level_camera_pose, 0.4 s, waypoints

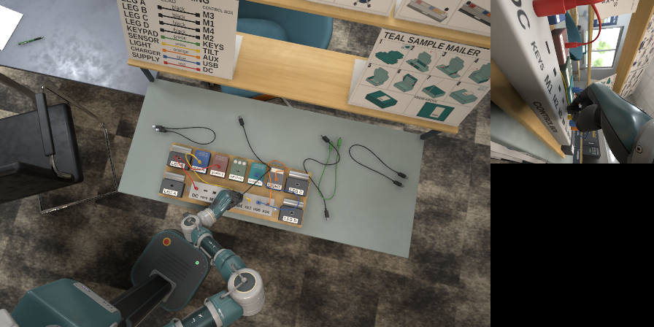R -35 1228 54, 75 66 -2, 20 -20 96, 0, tips 7 51 118, 14 70 127, 7 45 63, -10 43 56, -22 42 51. Base. Camera 2155, -1 99 16, 100 1 0
R491807263575566498520480596000t500500500i500500500m500500500r500500500l500500500 B500500500

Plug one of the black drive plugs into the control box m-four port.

R491810261574567496521483596000t513525484i512445470
